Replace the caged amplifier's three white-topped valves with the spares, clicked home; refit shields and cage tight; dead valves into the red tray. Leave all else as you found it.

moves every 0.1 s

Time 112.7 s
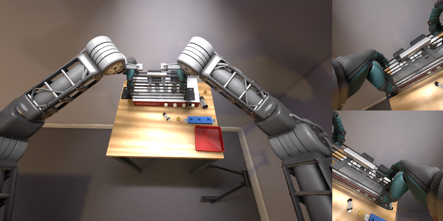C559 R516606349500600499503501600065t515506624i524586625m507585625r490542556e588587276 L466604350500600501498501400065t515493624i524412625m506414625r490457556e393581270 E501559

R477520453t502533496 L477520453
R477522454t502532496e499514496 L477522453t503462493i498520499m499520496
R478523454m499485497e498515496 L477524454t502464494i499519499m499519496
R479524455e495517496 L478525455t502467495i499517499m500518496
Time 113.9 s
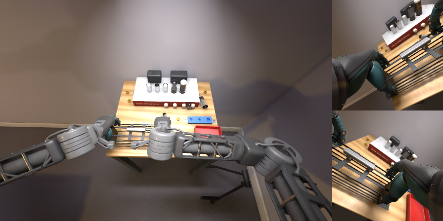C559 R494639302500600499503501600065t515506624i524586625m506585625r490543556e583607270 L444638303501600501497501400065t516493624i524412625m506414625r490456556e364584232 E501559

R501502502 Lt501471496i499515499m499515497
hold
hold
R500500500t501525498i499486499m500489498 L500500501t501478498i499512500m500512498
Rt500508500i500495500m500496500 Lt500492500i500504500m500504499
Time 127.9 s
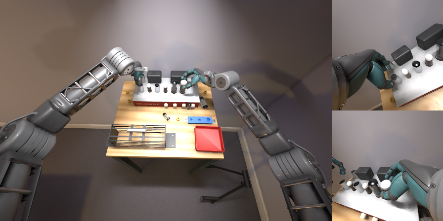C559 R524633369429570501503502600044t515518624i524576625m506576625r490540566e597609263 L466625371501600500498500400040t515481624i524426626m507426626r490460566e406587276 E501559

R499506500 L500500500
hold
hold
hold
hold
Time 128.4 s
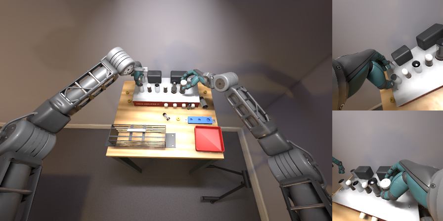C559 R524633369429571501503501600044t515518624i524576625m506576625r490540566e597609263 L466625371501600500498500400040t515481624i524426626m507426626r490460566e406587276 E501559

R500500499499499500500t500506500i500495500m500494500
R499501498t500512500i500489500m500488500
Rt500512500i500489500m500488500
Rt500504499i499499500m500498499
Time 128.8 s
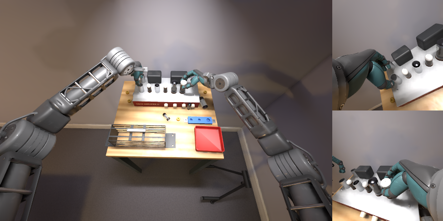C559 R524633369429571500502502600027t515526625i524568626m506569626r490540566e597609263 L466625371501600500498500400040t515481624i524426626m507426626r490460566e406587276 E501559

Rt501515495i499494498m500493496r500500498
Rt503531487i498486495m499486493r500500497
Rt505539482i498480493m499480491
R501498500t504537483r500500497
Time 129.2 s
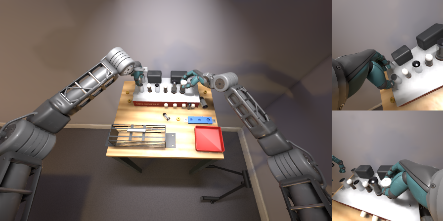C559 R524634369429571500502502600024t516529623i524567625m506569624r490540563e597609263 L466625371501600500498500400040t515481624i524426626m507426626r490460566e406587276 E501559

R501492500t504538482i497480493m500478491r500500497
R501483499500500499500
R502475494501499492500t503531487i497483495m500481493r500500497
R504472487502498485500t502526490i498486496m499484494
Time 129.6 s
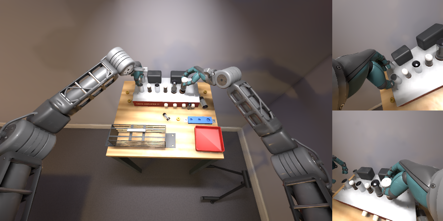C559 R525626367435576500502501600024t515529623i524567625m507569625r490541559e598607263 L466625371501600500498500400040t515481624i524426626m507426626r490460566e406587276 E501559

R508479475502497478500t503529489i498485496m498483494r500501497e520479500
R511490464502497474500t503533486i497483494m498481492e524480495
R514499457502497472500t504536484i497481494m499479492r500501498
R516504453502496472500t504537483i497481493m500479491r500501499
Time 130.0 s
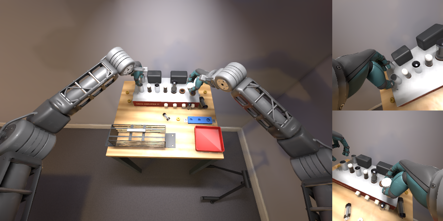C559 R531623352467594501497497600024t515529623i524567625m506568625r490542557e607599262 L466625371501600500498500400040t515481624i524426626m507426626r490460566e406587276 E501559

R516509451502496471500r500501499
R517512450502496471500r500501499
R516515451501496472500
R516518451501496472500t504536484i498482494m499480492
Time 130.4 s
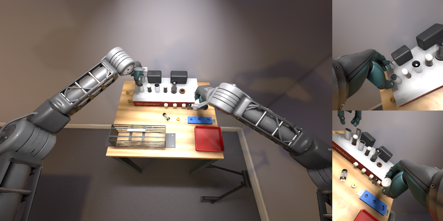C559 R540628331507600504490497599024t515529623i524566625m506568625r490543556e615596257 L466625371501600500498500400040t515481624i524426626m507426626r490460566e406587276 E501559

R516521451501496472500e508496494
R515524452501496472500
R514527456502496472500t503535485m500481492
R511530461502496472500
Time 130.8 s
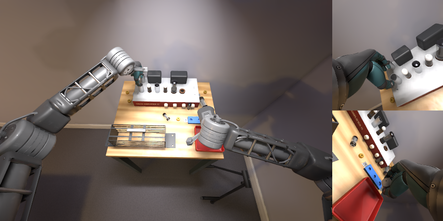C559 R548638312545589509483498599024t515529623i524566625m506568625r490543556e617596255 L466625371501600500498500400040t515481624i524426626m507426626r490460566e406587276 E501559

R507530472501497477500t503534485i497483494
R504525485500498484500
R502515495500499492500
R500506499t502527490i498487496m499485494r500501500
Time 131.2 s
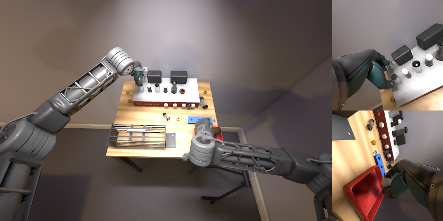C559 R550646306562578512481501598024t515528623i524566625m507568625r490543556e614600256 L466625371501600500498500400040t515481624i524426626m507426626r490460566e406587276 E501559

Rt502523492i498489497m499487495
hold
R500500500
Rt502525492m500486495
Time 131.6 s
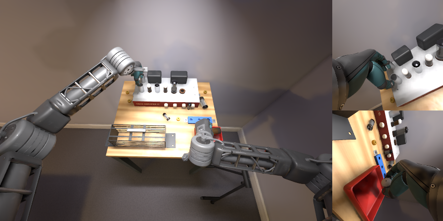C559 R550646306562578511481501598025t516528624i524567625m506568625r490544556e614601256 L466625371501600500498500400040t515481624i524426626m507426626r490460566e406587276 E501559

R500501499500499499500t502527490i498487496m500485494
R501504498501494498500t502528490i498486496
R501508496503487497500e512494492
R502515494504485496500e514495489
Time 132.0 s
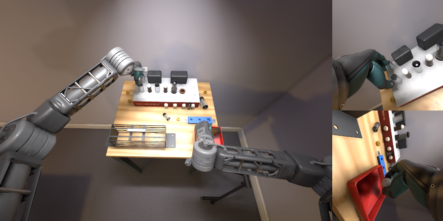C559 R550648305562575521469499595024t516528624i524567625m506568625r490544556e616599254 L466625371501600500498500400040t515481624i524426626m507426626r490460566e406587276 E501559

R501519495503486497500e511498489
R500519498501491498500
R500516500
R500510500
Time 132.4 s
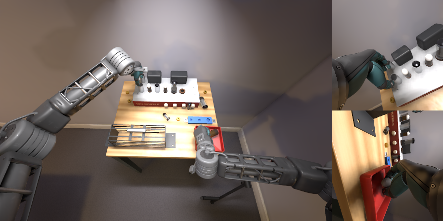C559 R550656305562573529459498591024t516528624i524566625m506568625r490544556e619600251 L466625371501600500498500400040t515481624i524426626m507426626r490460566e406587276 E501559

hold
hold
hold
Rt501514496i499493498m500492497 L489493498
Rt501500500i500499500m500499500 L477485497
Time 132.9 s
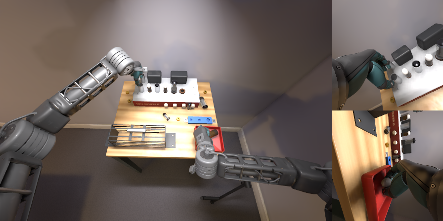C559 R550656305562573529459498591024t516528624i524567625m506568625r490544556e618600251 L466625370501600500497500400040t515481624i524426626m507426626r490460566e405587275 E501559

Rt500498500i500502500m500502500 L466478496e476488491
Rt500497500i500504500m500504500 L462475494
Rt499493500i500507500m500507500r500499502 L459473494
R500497500t499493500i500507500m500506500r500499505 L460474494
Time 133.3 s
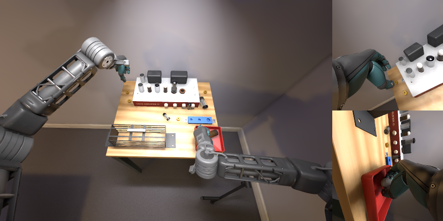C559 R550656305561573529459498591033t516524624i524571625m507572625r490543556e619600251 L449614368501600501498501400040t515481624i524426626m507426626r490460566e395582271 E501559

R500485500t499495500i500504500m500502500r500499505 L467478495
R498470502t500499500i500501500r500499505 L476484497
R491462512500502501500r500499505 L488491499
R483460524499503502500r500498504e483488523
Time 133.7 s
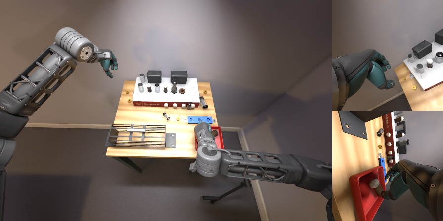C559 R549645307561574528460498592041t515519624i524575625m506575625r490542563e618598253 L439607367501600501497501400040t515481624i524426626m507426626r490460566e389580267 E501559

R475465534499503502500r500498503e475490529 L499499500500500501500
R470471539499503501500r500499502e467492532
R468477541499503501500 L500501500
R467479542499503502500
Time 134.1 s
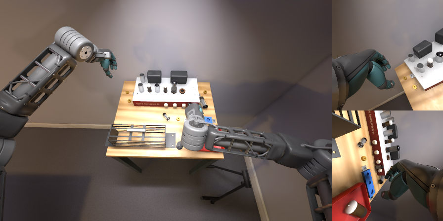C559 R537633322561576524464499593040t515519624i524575625m506575625r490540566e605594266 L438607367500600501497501400040t515481624i524426626m507426626r490460566e389580267 E501559

R467482543499503502500
R466484543499503502500
R466486543500503502500
R466489543500503502500e454489518
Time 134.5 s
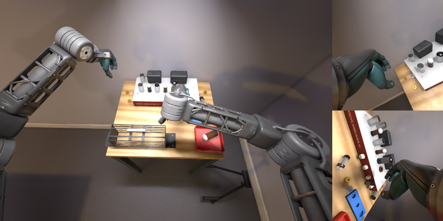C559 R523626340560578519469500595040t515519624i524575625m506575625r490540566e587592275 L438607367500600501498501400040t515481624i524426626m507426626r490460566e389580267 E501559

R466491543500503502500e453487515
R466494544500503502500
R466499544500502502500
R467506543500502502500
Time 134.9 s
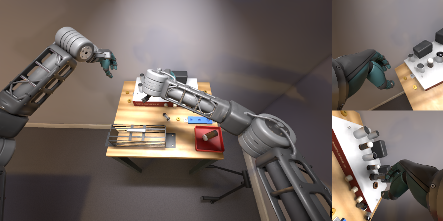C559 R508624358559580515474501597040t515519624i524575625m506575625r490540566e564587280 L438607367500600501498501400040t515481624i524426626m507426626r490460566e389580267 E501559

R473521535500503502500e447490499
R481532526500503502500e455495495
R491533515
R498529505
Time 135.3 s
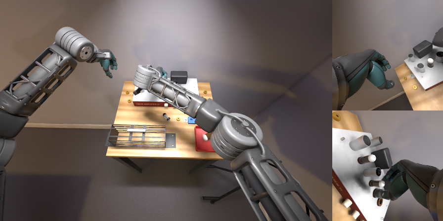C559 R499634369557581511478502598040t515519624i524575625m506575625r490540566e545585279 L438607367500600501498501400040t515481624i524426626m507426626r490460566e389580267 E501559

R501518501
hold
R500501500
hold
